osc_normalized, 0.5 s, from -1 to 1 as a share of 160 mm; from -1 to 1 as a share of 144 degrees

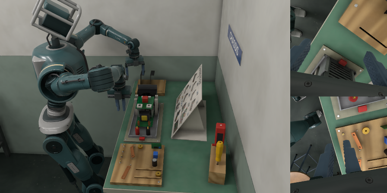R 312 -161 210, 1 0 -100, 97 -24 1, 18. L 428 312 159, 0 1 -100, 99 15 0, 94. Base. Camera 308 -1383 995, 9 85 -51, 99 -13 -4

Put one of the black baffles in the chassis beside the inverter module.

[0.000, 0.000, 0.000, 0.000, 0.000, 0.000, 0.67, 0.173, 0.434, -0.088, 0.005, 0.003, 0.228, -0.71, 0.000, 0.000, 0.000]
